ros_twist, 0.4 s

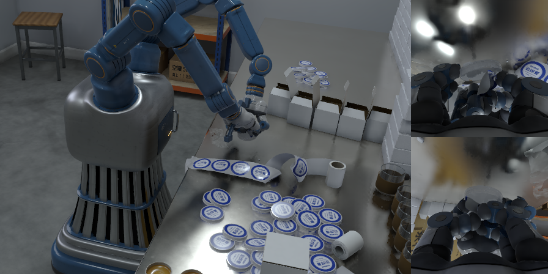R 494 -141 75, 34 64 -69, -92 37 -11, 0, tips 0 -10 99, 15 7 102, -15 5 102. L 493 -129 56, -3 -56 -83, 93 -31 17, 54, tips 0 35 108, 16 -34 110, -15 -48 114. Camera 639 -1519 803, -17 85 -49, 97 23 6

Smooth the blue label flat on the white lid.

right_twist: {linear: {x: 0.000, y: 0.000, z: 0.000}, angular: {x: 0.00, y: 0.00, z: 0.00}}
right_gripper: {position: 0.000}
right_thumb: {thumb_x: 0.000, thumb_y: -0.013, thumb_z: 0.014}
right_index: {index_x: 0.000, index_y: 0.010, index_z: 0.012}
right_middle: {middle_x: 0.000, middle_y: 0.010, middle_z: 0.018}
left_twist: {linear: {x: 0.000, y: 0.000, z: 0.000}, angular: {x: 0.00, y: 0.00, z: 0.00}}
left_gripper: {position: 0.039}
left_thumb: {thumb_x: 0.000, thumb_y: 0.000, thumb_z: 0.000}
left_index: {index_x: 0.000, index_y: 0.000, index_z: 0.000}
left_middle: {middle_x: 0.000, middle_y: 0.000, middle_z: 0.000}
